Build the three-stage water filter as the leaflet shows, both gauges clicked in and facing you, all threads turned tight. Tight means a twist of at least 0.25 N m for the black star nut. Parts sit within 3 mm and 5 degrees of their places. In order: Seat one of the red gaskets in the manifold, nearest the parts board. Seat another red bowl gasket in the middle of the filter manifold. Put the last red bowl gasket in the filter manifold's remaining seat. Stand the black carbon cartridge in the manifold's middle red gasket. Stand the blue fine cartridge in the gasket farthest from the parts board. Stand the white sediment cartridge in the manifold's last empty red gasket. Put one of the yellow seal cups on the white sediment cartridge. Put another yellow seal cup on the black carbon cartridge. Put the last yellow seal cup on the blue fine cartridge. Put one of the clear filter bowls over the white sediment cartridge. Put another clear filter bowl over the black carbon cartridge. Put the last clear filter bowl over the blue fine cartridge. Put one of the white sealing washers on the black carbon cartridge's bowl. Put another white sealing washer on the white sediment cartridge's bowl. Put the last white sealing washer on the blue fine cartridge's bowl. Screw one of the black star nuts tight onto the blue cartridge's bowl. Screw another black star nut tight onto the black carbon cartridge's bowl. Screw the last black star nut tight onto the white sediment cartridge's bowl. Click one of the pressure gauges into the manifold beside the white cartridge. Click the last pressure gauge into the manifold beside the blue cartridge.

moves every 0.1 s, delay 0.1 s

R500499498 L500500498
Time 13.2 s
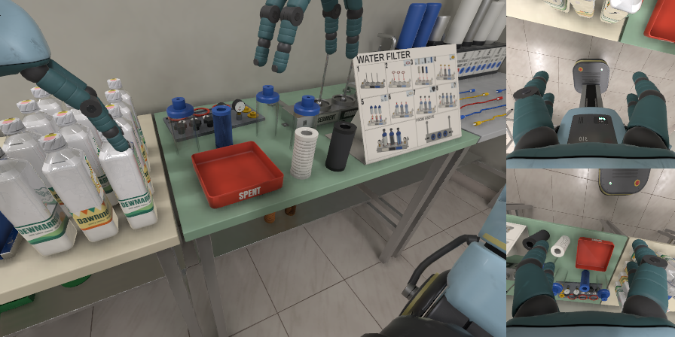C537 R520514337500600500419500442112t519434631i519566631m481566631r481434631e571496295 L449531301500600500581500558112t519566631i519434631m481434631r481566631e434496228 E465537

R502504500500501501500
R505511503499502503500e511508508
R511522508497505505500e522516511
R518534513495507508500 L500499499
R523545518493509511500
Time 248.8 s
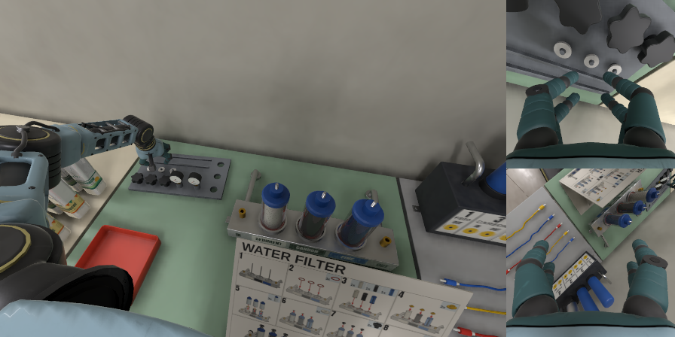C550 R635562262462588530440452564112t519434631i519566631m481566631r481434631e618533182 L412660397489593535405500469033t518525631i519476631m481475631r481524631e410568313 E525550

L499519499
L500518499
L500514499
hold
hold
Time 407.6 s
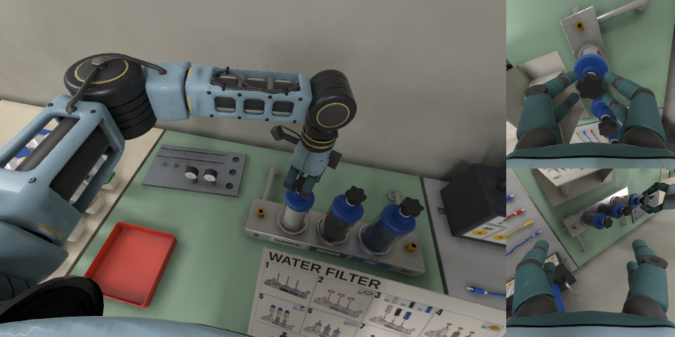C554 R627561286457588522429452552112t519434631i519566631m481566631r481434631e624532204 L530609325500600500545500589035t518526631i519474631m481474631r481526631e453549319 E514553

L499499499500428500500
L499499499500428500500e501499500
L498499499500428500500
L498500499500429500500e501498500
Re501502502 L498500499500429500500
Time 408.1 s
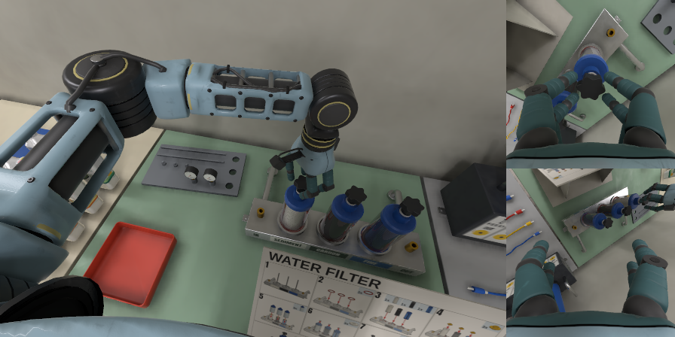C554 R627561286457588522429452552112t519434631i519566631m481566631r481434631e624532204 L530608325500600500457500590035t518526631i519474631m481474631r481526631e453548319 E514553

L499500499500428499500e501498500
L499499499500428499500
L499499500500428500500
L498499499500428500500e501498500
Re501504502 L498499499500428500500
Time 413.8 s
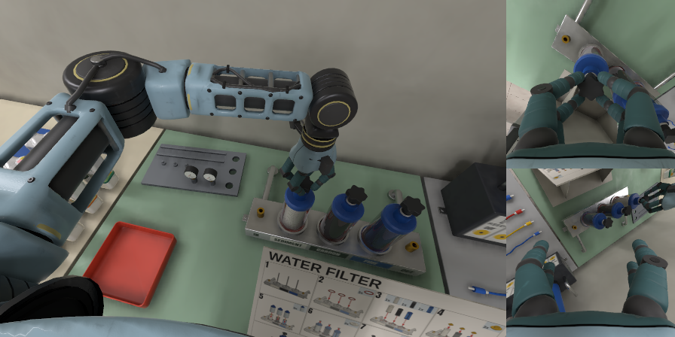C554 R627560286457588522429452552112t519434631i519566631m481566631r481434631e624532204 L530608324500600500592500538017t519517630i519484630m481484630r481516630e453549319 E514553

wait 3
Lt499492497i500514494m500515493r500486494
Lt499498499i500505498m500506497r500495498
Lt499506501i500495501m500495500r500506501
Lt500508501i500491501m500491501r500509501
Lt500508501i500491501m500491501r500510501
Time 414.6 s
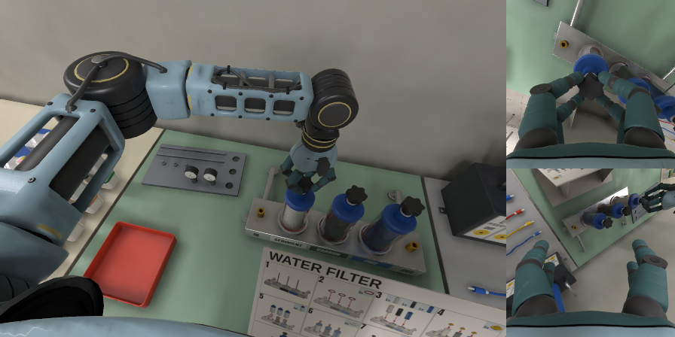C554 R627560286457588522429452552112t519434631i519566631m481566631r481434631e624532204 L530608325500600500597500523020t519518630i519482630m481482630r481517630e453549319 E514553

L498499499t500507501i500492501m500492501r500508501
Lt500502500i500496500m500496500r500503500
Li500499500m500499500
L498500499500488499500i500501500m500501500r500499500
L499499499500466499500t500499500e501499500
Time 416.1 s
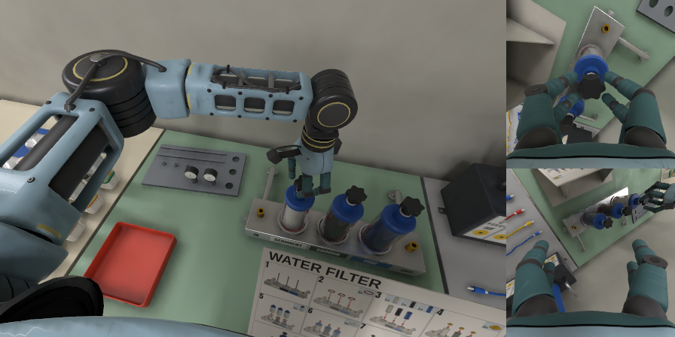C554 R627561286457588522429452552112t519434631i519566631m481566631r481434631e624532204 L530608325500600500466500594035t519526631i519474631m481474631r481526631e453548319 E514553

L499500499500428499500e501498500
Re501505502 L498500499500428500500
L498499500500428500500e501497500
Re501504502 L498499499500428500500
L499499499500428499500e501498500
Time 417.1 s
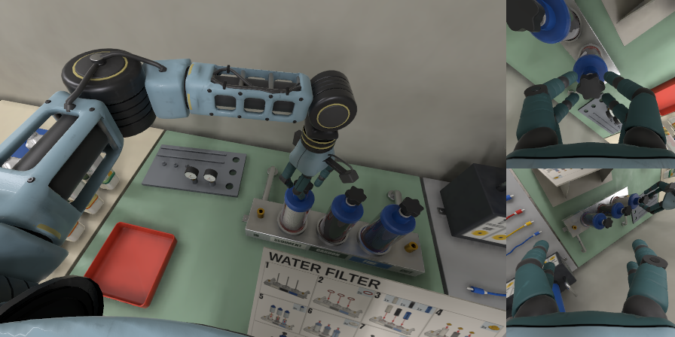C554 R627561286457588522429452552112t519434631i519566631m481566631r481434631e624532204 L530609325500600500429500429035t519526631i519474631m481474631r481526631e453548319 E514553

L499499499500428499500e501497500
Re501505502 L499500499500428499500
L499499499500429499500e501493499
Re501505501 L498500499500429500500
L498499499500441500500e502497500
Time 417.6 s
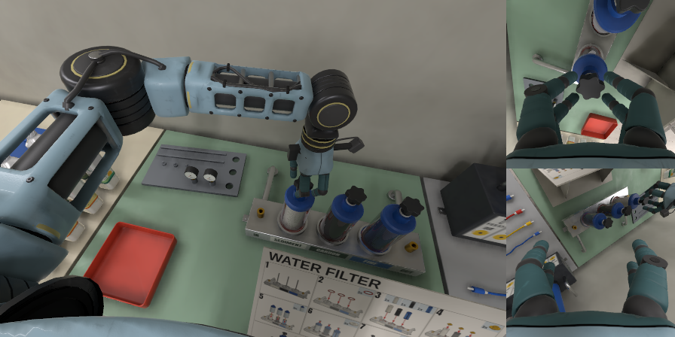C554 R627561286457588522429452552112t519434631i519566631m481566631r481434631e624533204 L530608325500600500512500401035t519526631i519474631m481474631r481526631e453547319 E514553

Re501499501 L499498499500461500500
hold
hold
Lt500489500i500512500m500512500r500488500
Lt500497500i500506499m500506499r500495499
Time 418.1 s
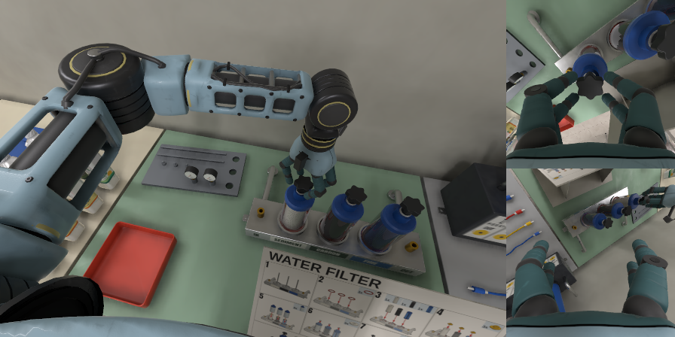C554 R627561286457588522429452552112t519434631i519566631m481566631r481434631e625533205 L530608325500600500569500428035t519526631i519474631m481474631r481526631e453546319 E514553

Lt500497500i500504500m500504500r500496500
L498500499t500495500m500506500r500495500
Lt500495500m500505500r500496500
Lt500495500m500506500r500495500
Lt500497499i500506499m500506498r500496499
Lt500492497i500513496m500514495r500489496
Lt499487495i500520492m500520491r500482492
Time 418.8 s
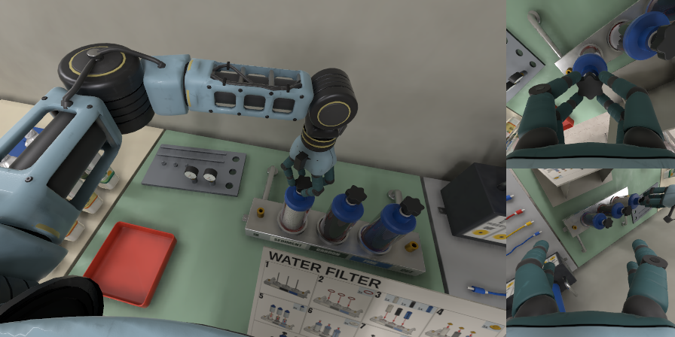C554 R627561286457588522429452552112t519434631i519566631m481566631r481434631e624533205 L530608325500600500569500428022t519519632i519480631m481481632r481517631e453546319 E514553

Lt499487495i500520492m500521491r500481492
L499499499500512500500
L499499499500534500500m500518492e502499500
Re500500501 L499499499500555500500
L499499499500567500500e501500500
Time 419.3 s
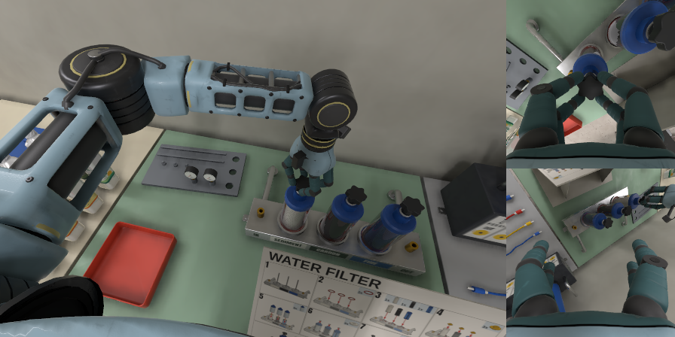C554 R627561286457588522429452552112t519434631i519566631m481566631r481434631e624533204 L530609325500600500553500415018t519517631i519483631m481484631r481515630e453547319 E514553

Re501504502 L499499499500571500500
L499499499500572500500e501500500
Re501505502 L499499499500573500500
L499499499500573500500e501500500
Re501504502 L499499499500573500500
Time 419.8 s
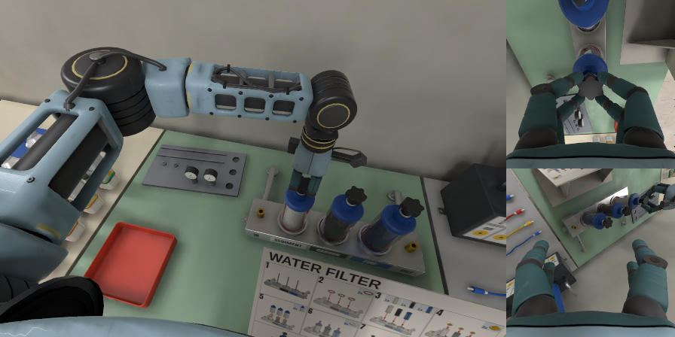C554 R627561286457588522429452552112t519434631i519566631m481566631r481434631e624532204 L530609325500600500458500409018t519517631i519483631m481484631r481515630e453547319 E514553

L499498499500573500500
L499498498500573500500e501501500
L499498498500573500500
L499499498500573500500
Re500500501 L499498498500573500500e501500500
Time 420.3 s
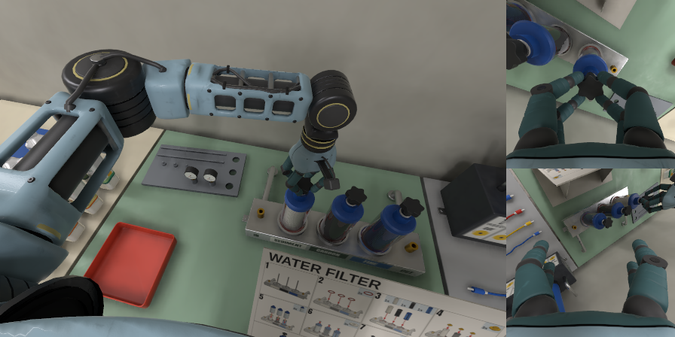C554 R627561286457588522429452552112t519434631i519566631m481566631r481434631e624532204 L530609324500600500401500488018t519517631i519483631m481484631r481515630e453548319 E514553

Re501505502 L499498498500573500500
L498498498501573500500
L498498498501573500500e501501500
L498498498500574500500
L498498498500574500500e502500500
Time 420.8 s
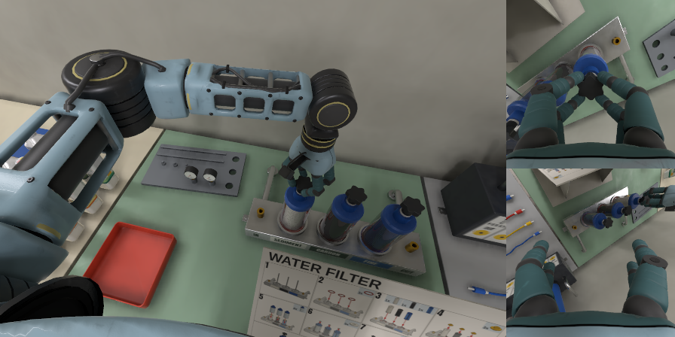C554 R627561286457588522429452552112t519434631i519566631m481566631r481434631e624532204 L530608324500600500438500579018t519517631i519483631m481484631r481515631e453548319 E514553

L498498498500574500500
L498498499501573500500
Re500501502 L498498499501573500500e502499500
Re502505504 L498498499500561500500
L498498499500540500500
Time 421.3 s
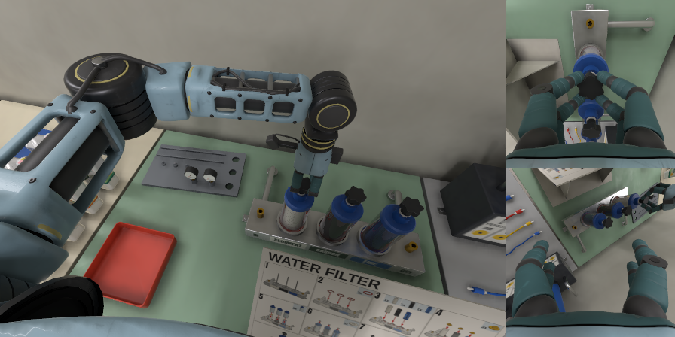C554 R627561286457588522429452552112t519434631i519566631m481566631r481434631e624532204 L530609325500600500534500594017t520516630i519483630m481485631r481515631e453549319 E514553

hold
hold
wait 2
L498498500500501500500t498490496r500483493
L498498500500500500500t498494497i500512495m500510495r500489495
Lt498503500i500500499m500498499r500502499
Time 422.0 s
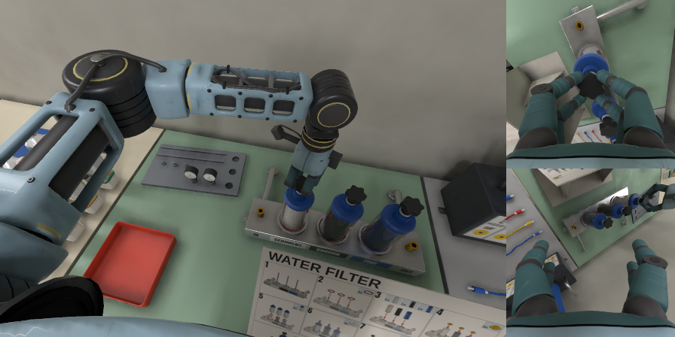C554 R627561286457588522429452552112t519434631i519566631m481566631r481434631e624532204 L530608324500600500555500583016t521515630i519483631m481486630r481515630e453548319 E514553

Lt498510501i500492501m500489501r500510501
Lt498511501i500491501m500488501r500511501
Lt497511501i500491501m500487501r500511501
Li500495500m500490500r500505500
Lt499501500i500499500m500497500
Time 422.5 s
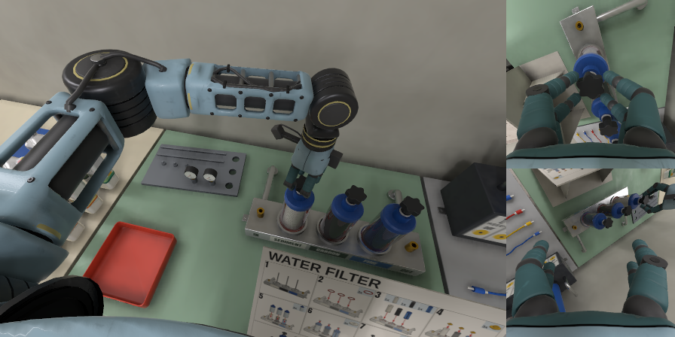C554 R627561286457588522429452552112t519434631i519566631m481566631r481434631e624532204 L530608325500600500555500584035t519526631i519475631m481476631r481525631e453548319 E514553

Lt500499500m500501500
Lt500498500
hold
hold
hold
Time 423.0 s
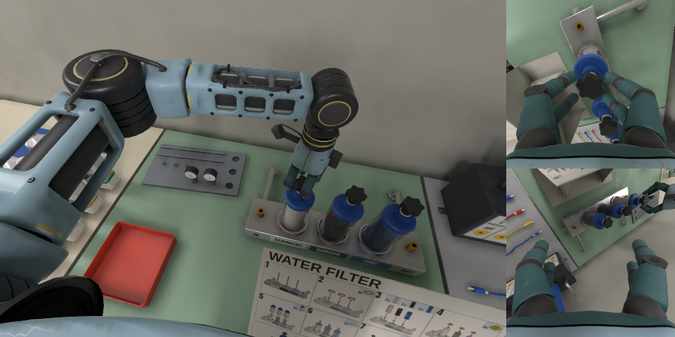C554 R627561286457588522429452552112t519434631i519566631m481566631r481434631e624532204 L530608325500600500555500583037t519527631i519474631m481473631r481526631e453548319 E514553

L498493499
L497486499
L494474501
L488468504500498500500
L472473513500495500500
L455484522500493500500
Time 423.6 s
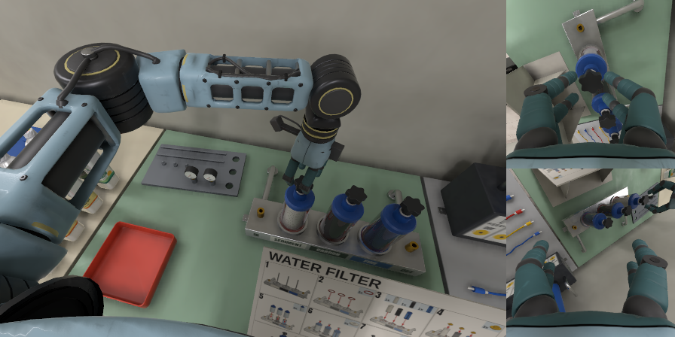C554 R627561286457588522429452552112t519434631i519566631m481566631r481434631e624532204 L529602325500600500555500584036t518526631i519474631m481474631r481526631e452546319 E514553

L442495529500491500500e450498499
L436501532500490500500e447500496
L434504533500490500500e446500492
L435505532500490500500
L436505532500490500500
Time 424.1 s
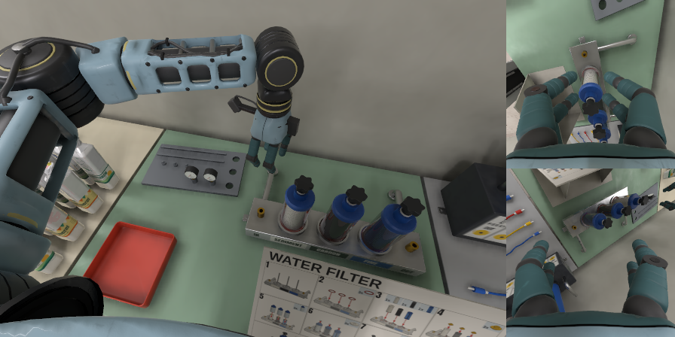C554 R627561286457588522429452552112t519434631i519566631m481566631r481434631e625532204 L508598336501600500545499590036t518526631i519474631m481474631r481526631e433544318 E514553

L436505532500490501500
L435505532500489501500
L435505533500489501500
L435507533500489501500e469502484
L436510532500490501500e471502483
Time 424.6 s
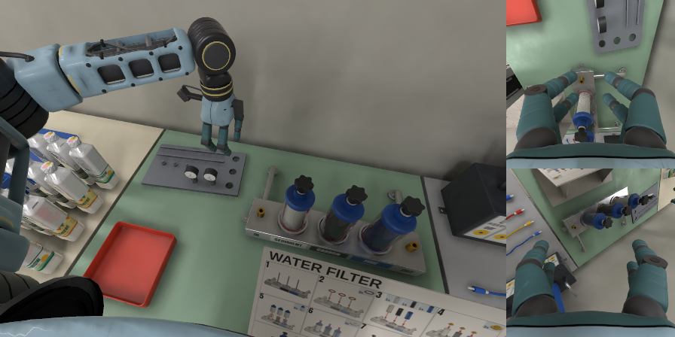C554 R627560286457588522429452552112t519434631i519566631m481566631r481434631e625532205 L484600348501600500533500595036t518526631i519474631m481474631r481526631e414547312 E514553

L438518531501491500500
L442527529501491500500
L449539525501492500500
L458550520500493501500
L469559515500495501500
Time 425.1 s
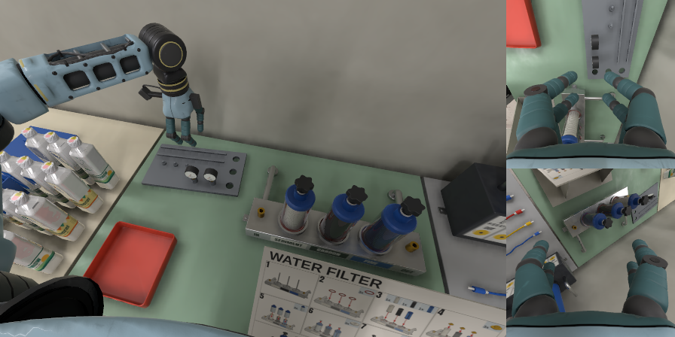C554 R627560286457588522429452552112t519434631i519566631m481566631r481434631e625532205 L458609362501600500518500598036t518526631i519474631m481474631r481526631e405549306 E514553

L479565510e504519501
L489565505
L495561501501499500500
L499550499
L500537499
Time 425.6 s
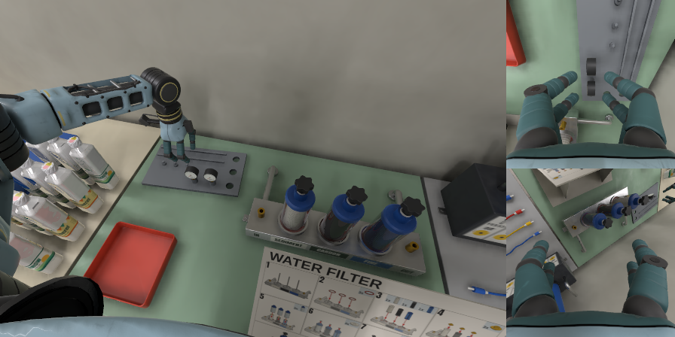C554 R627561286457588522429452552112t519434631i519566631m481566631r481434631e625532204 L449634366500600499514501599036t518526631i519474631m481474631r481527631e406558306 E514553

L501522499
hold
hold
hold
hold
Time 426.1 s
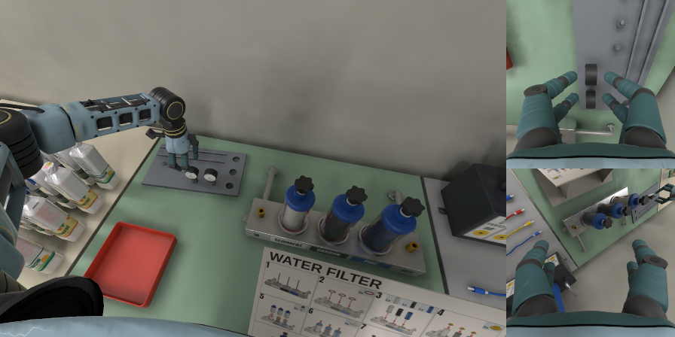C554 R627561286457588522429452552112t519434631i519566631m481566631r481434631e625532204 L449644366500600500513500599036t518526631i519474631m481474631r481527631e408562307 E514553

hold
hold
hold
L500499499
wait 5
L500505499
L500511499
L500520499
L500525500
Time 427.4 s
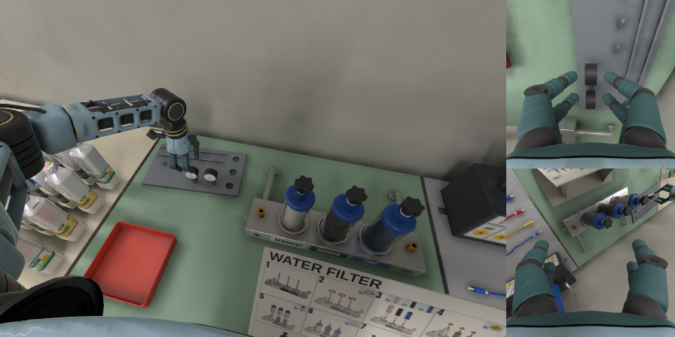C554 R627561286457588522429452552112t519434631i519566631m481566631r481434631e625532204 L449644366500600500513500599036t518526631i519474631m481474631r481527631e409562307 E514553

L499526500
L499523499
L499518499
L499513499
L500507499
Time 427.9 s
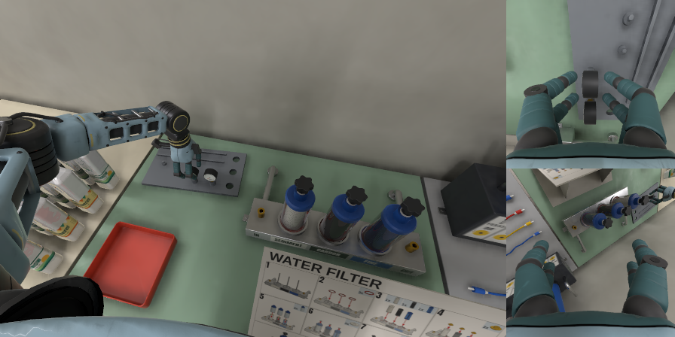C554 R627561286457588522429452552112t519434631i519566631m481566631r481434631e625532204 L449654366500600500513500599036t518526631i519474631m481474631r481527631e412567308 E514553

hold
L499501499
Lt500495500i500505500m500505500r500495500
L499500499
Lt500495500i500505500m500505500r500495500
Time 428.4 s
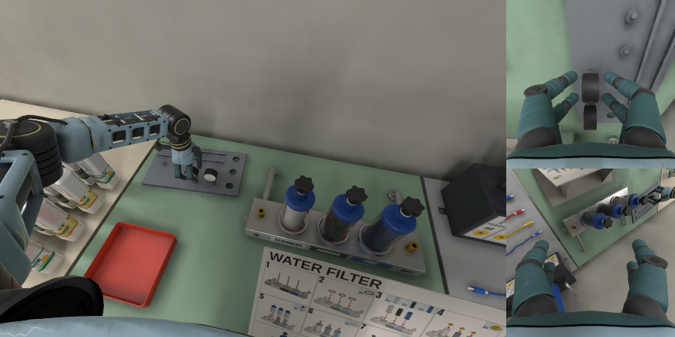C554 R627561286457588522429452552112t519434631i519566631m481566631r481434631e625532204 L449657366500600500513500599034t518525631i519475631m481475631r481526631e412568308 E514553

Lt500495500i500505500m500505500r500495500
Lt500495500i500505500m500505500r500495500
Lt500495500i500505500m500505500r500495500
Lt500495500i500505500m500505500r500495500
Lt500499500i500502500m500501500r500499500
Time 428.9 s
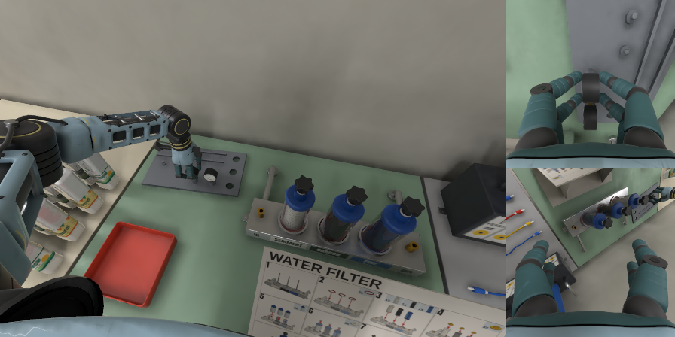C554 R627561286457588522429452552112t519434631i519566631m481566631r481434631e625532204 L449657366500600500513500599020t518518631i519482631m481482631r481518631e412568308 E514553

Lt500496498i500507497m500505498r500495498
Lt500493497i500512495m500510496r500490496
Lt500491496i500515494m500513495r500487495
Li500514495
hold
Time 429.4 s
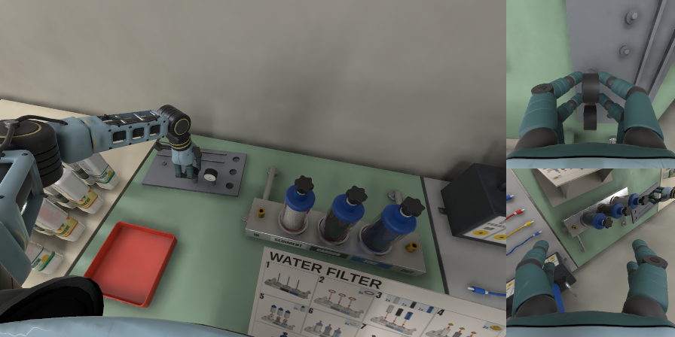C554 R627561286457588522429452552112t519434631i519566631m481566631r481434631e625532204 L449657366500600500513500599017t518516631i519483631m481483631r481517631e412568308 E514553

hold
L499494499
L499487499e497491501
L499476499
L500466499
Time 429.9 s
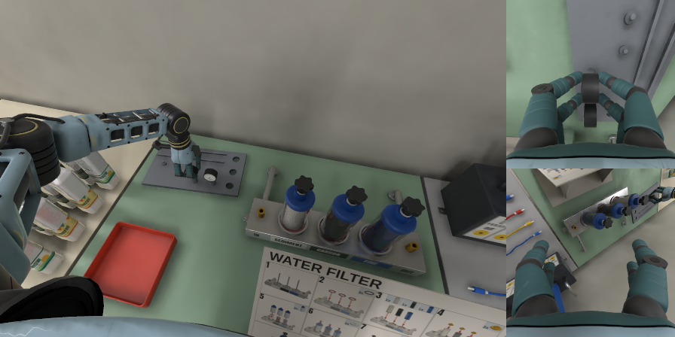C554 R627561286457588522429452552112t519434631i519566631m481566631r481434631e625532204 L449654366500600500513500599017t518516631i519483631m481483631r481517631e412567308 E514553

L503454497500501500500
L508445493
L518442487
L528446480500501500500
L540457473500502500500e501483503
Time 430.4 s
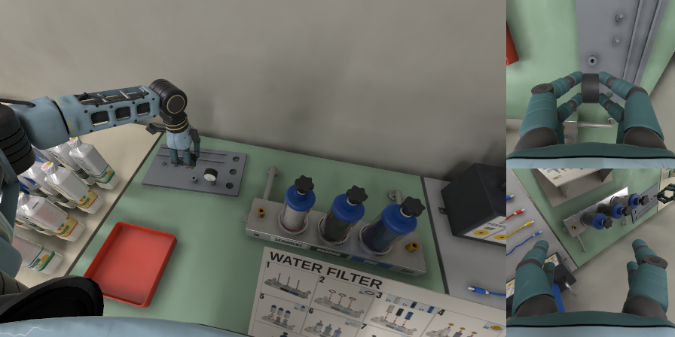C554 R627561286457588522429452552112t519434631i519566631m481566631r481434631e625532204 L452637364500600500514500599017t518516630i519483631m481483631r481517631e407559306 E514553

L548468467
L554480464499503500500
L557487462499503500500
L558491461499503500500
L558493460500503500500
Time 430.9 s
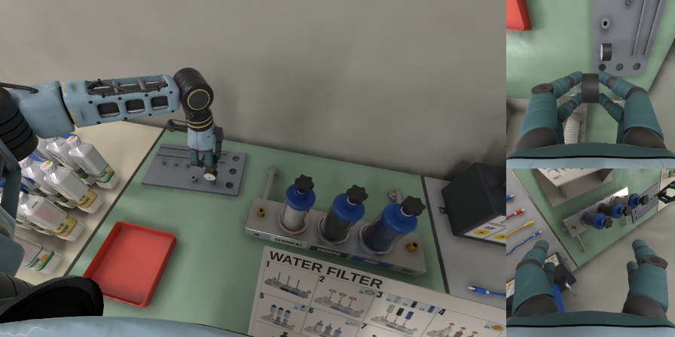C554 R627560286457588522429452552112t519434631i519566631m481566631r481434631e625532205 L473624351500600501517499599017t518516630i519483631m481483631r481517631e409554309 E514553

L558493460500503499500
L558494460e538499516
L557496461499502499500
L554500463499502499500
L541516471
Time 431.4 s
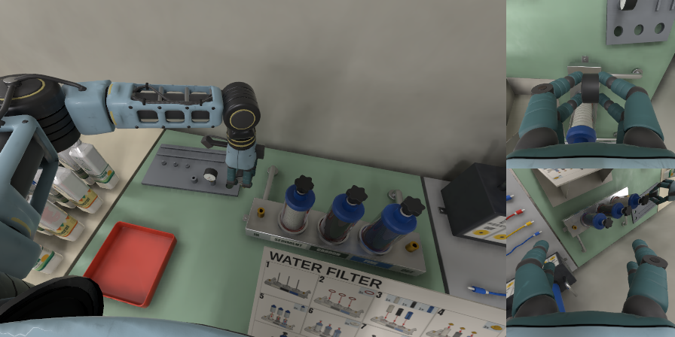C554 R627561286457588522429452552112t519434631i519566631m481566631r481434631e625533205 L497622336500600501520499598017t518516630i519483631m481483631r481517631e423555315 E514553

L526531481500502499500
L512536491
L503530496
L500519498
hold
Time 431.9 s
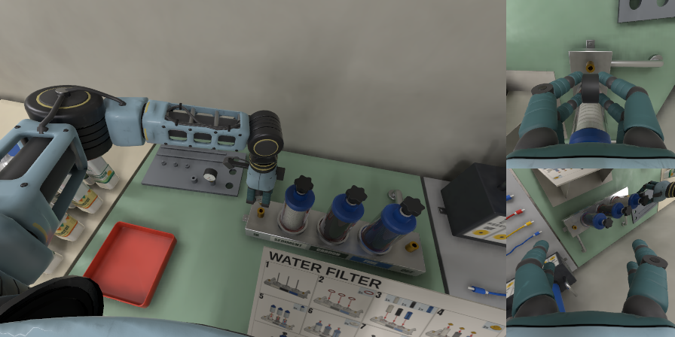C554 R627561286457588522429452552112t519434631i519566631m481566631r481434631e625532204 L507633330500600500522500597017t518516630i519483631m481483631r481517631e433560317 E514553

hold
hold
hold
L498499500
hold
hold
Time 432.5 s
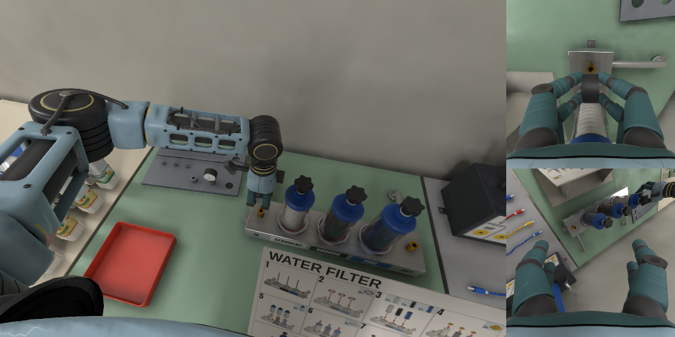C554 R627561286457588522429452552112t519434631i519566631m481566631r481434631e624532205 L507635330501600500523500597017t518516630i519483631m481483631r481517631e433561317 E514553

L498499500
hold
hold
L498499499
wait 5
L499500499
hold
hold
L501506498500501500500
L502513498500503500500
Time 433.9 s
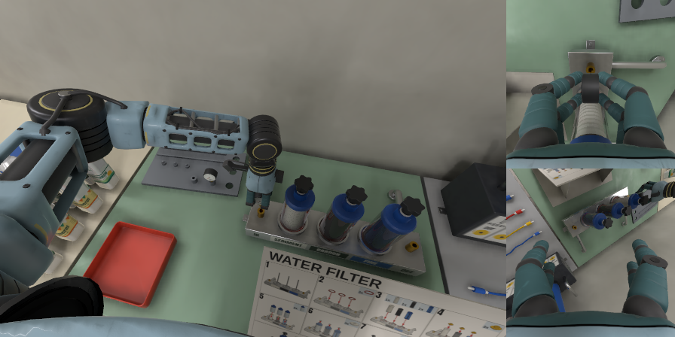C554 R627561286457588522429452552112t519434631i519566631m481566631r481434631e625532204 L506635330501600500523500597017t518516630i519483631m481483631r481517631e432561317 E514553

L502518498
L500519499
L499518499
L499515499
L498510499t500493498m500513495
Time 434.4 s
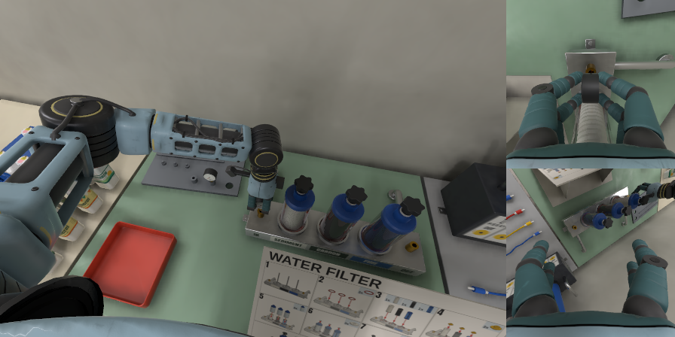C554 R627561286457588522429452552112t519434631i519566631m481566631r481434631e625532204 L507641330500600500525500597017t518516630i519483631m481483631r481517631e434564317 E514553

hold
L499501499
hold
hold
L499503499t500484494i500526488m500525488r500476489
L499507499t500473486i500540474m500539474r500462475e504499501
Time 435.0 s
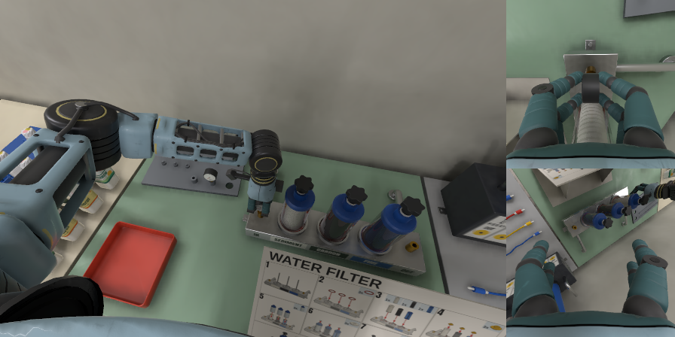C554 R627561286457588522429452552112t519434631i519566631m481566631r481434631e625532204 L507644330500600500525500597017t518516631i519483631m481483631r481517631e435566317 E514553

L499510499t500467480i500546463m500545464r500455465e504502500
L499511500r500455464
L499511499
L499514499
Lt500468480m500544465
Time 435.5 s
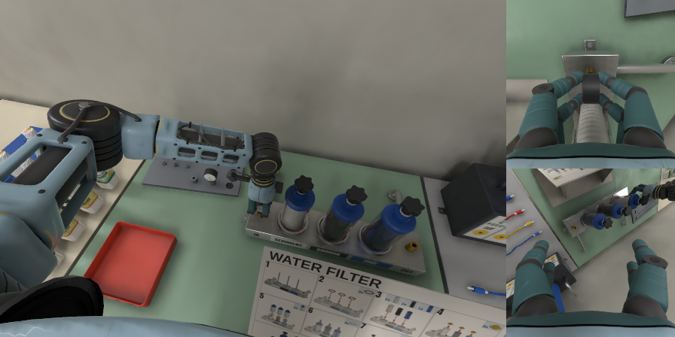C554 R627561286457588522429452552112t519434631i519566631m481566631r481434631e625532205 L507646330501600500525499597015t519515630i519485631m481485630r481516630e436566317 E514553

hold
hold
L499509499
L499505499
L499501499
L499498499
